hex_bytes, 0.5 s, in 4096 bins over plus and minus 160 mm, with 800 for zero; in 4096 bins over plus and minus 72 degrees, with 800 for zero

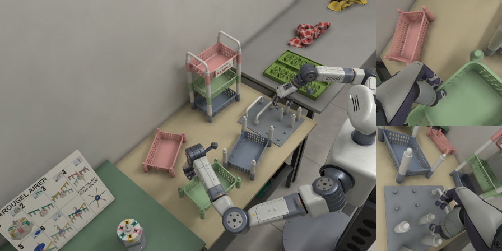R 369 1382 1252, 0 100 0, -100 0 -8, 45, tips 15 17 124, 23 77 126, 6 76 125, -10 41 65, -22 39 60. L -76 1417 864, 22 91 -34, 50 -40 -77, 0, tips 16 -37 124, 21 -52 126, 3 -50 125, -13 -47 122, -28 -48 109. Base. Camera 1508, -7 77 64, 100 9 0

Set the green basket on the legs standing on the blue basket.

80080080080080080086A8008008008008008008008008008008008008008008008D19D53697E384676DFFF800800800805811805800800800800800800800800800800800800
